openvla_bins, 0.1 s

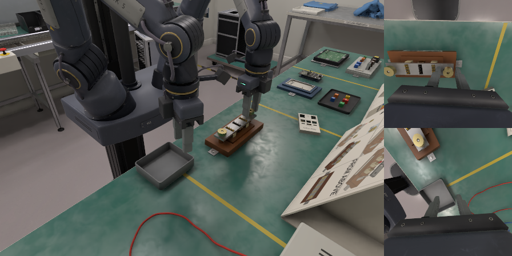R -21 28 554, 0 81 59, 40 54 -74, 42. L 181 -56 759, 0 81 59, 73 -40 55, 35. Base. Camera 461, 0 -81 -59

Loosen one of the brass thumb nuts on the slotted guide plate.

128 128 128 128 128 128 97 128 128 128 128 161 153 81 128 128 128
